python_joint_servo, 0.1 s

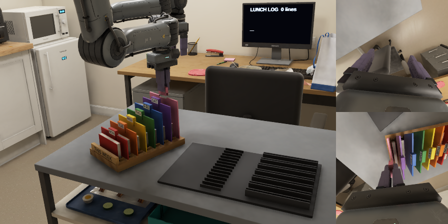R joints 5 -9 -32 86 -47 -97 -27, 348 50 1037, 0 0 -100, -96 -27 0, 11. L joints 23 4 10 75 0 -98 -11, 555 350 1088, 0 0 -100, 0 100 0, 94. Torso joints 733. Base. Camera -128 -1056 1410, 38 85 -36, 91 -42 -4
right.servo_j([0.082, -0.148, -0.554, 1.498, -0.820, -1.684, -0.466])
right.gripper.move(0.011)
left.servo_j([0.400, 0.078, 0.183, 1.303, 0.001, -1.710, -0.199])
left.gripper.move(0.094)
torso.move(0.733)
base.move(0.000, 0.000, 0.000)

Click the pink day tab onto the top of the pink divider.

right.servo_j([0.085, -0.138, -0.567, 1.490, -0.815, -1.668, -0.457])
right.gripper.move(0.000)
